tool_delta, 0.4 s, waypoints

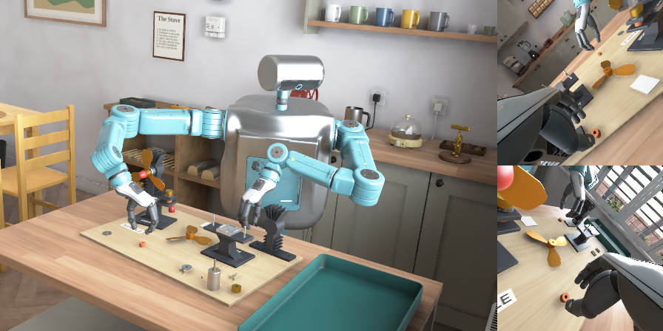R -262 636 1420, 1 100 1, 94 -1 -34, 33, tips 15 23 125, 21 71 126, 4 71 125. L 52 638 1514, 0 100 0, 59 0 81, 33, tips 15 -23 124, 21 -70 125, 4 -71 125. Base. Camera 707, 2 29 96, 100 -7 0

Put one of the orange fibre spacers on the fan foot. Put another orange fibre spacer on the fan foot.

R497503546501498502501t500500500i500500500m500499500 L500501544500500500501t500500500i500501500m500500500
